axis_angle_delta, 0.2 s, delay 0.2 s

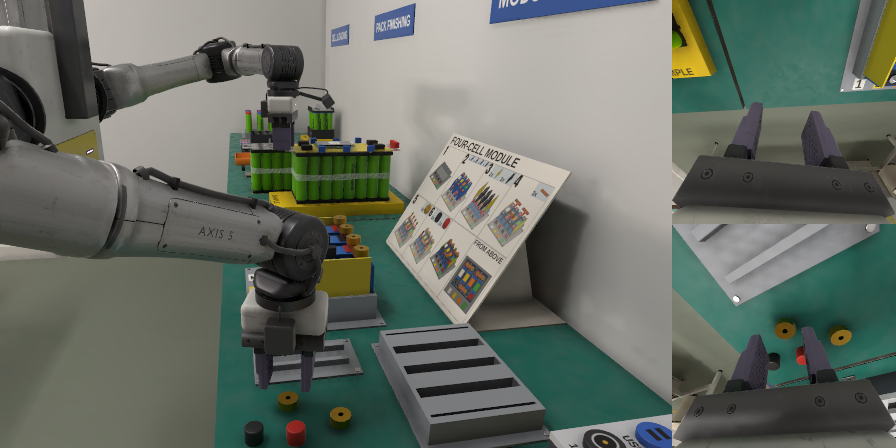R 434 -397 801, 0 0 -100, 98 -22 0, 40. L 460 200 989, 0 0 -100, -20 -98 0, 46. Base. Camera 413 -902 1164, 15 94 -32, 99 -15 2

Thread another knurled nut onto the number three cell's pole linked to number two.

right position: 0.0 0.0 -0.6; rotation: -0.47 -0.17 -0.87 0.5
left position: 0.0 0.0 0.0
base: 0.0 0.0 0.0
